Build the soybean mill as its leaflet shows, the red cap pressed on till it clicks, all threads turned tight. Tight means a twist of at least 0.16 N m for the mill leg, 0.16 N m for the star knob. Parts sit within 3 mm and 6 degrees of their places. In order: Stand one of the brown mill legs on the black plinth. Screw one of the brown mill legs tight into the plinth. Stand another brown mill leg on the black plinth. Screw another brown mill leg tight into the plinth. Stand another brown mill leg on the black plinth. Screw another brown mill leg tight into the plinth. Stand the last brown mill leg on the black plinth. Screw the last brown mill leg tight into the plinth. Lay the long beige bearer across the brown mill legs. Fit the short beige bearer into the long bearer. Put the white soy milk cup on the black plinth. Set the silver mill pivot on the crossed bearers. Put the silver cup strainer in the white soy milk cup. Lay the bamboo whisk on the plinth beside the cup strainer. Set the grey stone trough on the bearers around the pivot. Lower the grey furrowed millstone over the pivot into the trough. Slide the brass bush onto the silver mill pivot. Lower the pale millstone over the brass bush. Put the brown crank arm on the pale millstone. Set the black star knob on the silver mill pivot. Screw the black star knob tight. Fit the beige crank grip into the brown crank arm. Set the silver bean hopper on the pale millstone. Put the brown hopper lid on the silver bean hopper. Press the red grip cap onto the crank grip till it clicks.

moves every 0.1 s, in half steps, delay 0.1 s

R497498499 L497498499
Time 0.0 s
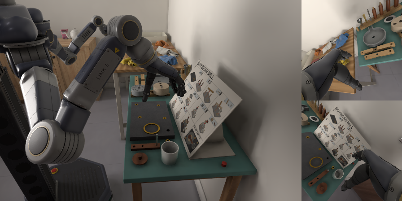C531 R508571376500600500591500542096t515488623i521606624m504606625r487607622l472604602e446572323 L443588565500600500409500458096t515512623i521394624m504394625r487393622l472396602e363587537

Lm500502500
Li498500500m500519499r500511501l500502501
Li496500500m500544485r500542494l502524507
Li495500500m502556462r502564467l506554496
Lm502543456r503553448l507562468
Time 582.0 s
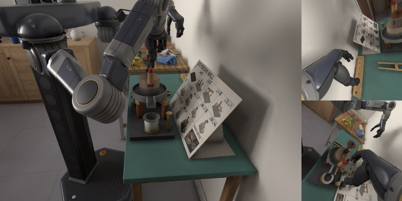C531 R502554411504600502505498600060t515509624i524584625m506584625r490540566l478539559e470552336 L534552529500600500438500578068t515495624i524412625m506412625r490460566l478461559e458542565

R522494392499530503500
R521496393499530503500e446498462
R521496393498530501500e435476456
R521496393498530501500e440474463
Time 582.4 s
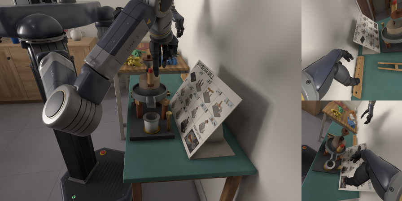C531 R507553387502600501528498596060t515509624i524584625m506584625r490540566l478539559e458554327 L534552529500600500438500578068t515495624i524412625m506412625r490460566l478461559e458542565

R521496393499530503500e455488476
R522498392499530503500e464492483
R521498395498530501500e468492486
R518498411498526501500e478490490
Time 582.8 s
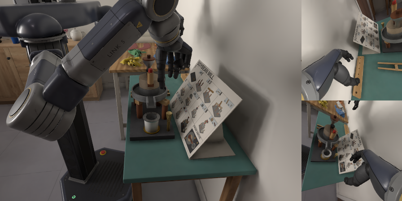C531 R513552363501600501550499587060t515509624i524584625m506584625r490540566l478539559e447550321 L534552529500600500438500578068t515495624i524412625m506412625r490460566l478461559e458542565

R513496431498520501500
R508496453498514501500
R503498472500508500500
R501500487
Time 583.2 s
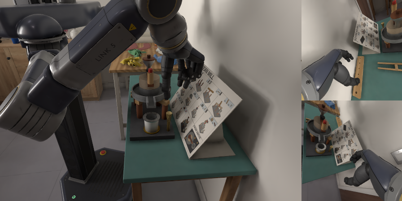C531 R516552349500600500561500579060t515509624i524584625m506584625r490540566l478539559e443548319 L534552528500600500438500578068t515495624i524412625m506412625r490460566l478461559e458542565

hold
hold
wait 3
R499498503
hold
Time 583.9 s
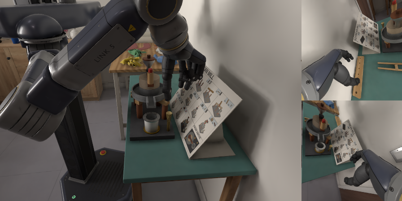C531 R516552348500600500562500579060t515509624i524584625m506584625r490540566l478539559e443548319 L534552528500600500438500578068t515495624i524412625m506412625r490460566l478461559e458542565

hold
hold
hold
hold
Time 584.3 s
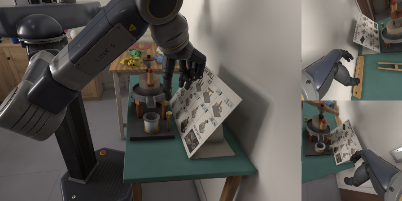C531 R516552349500600500562500579060t515509624i524584625m506584625r490540566l478539559e443548319 L534552528500600500438500578068t515495624i524412625m506412625r490460566l478461559e458542565

hold
hold
hold
hold
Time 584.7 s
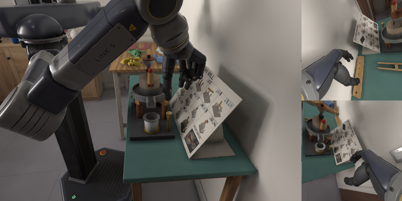C531 R516552349500600500562500579060t515509624i524584625m506584625r490540566l478539559e443548319 L534552528500600500438500578068t515495624i524412625m506412625r490460566l478461559e458542565

done
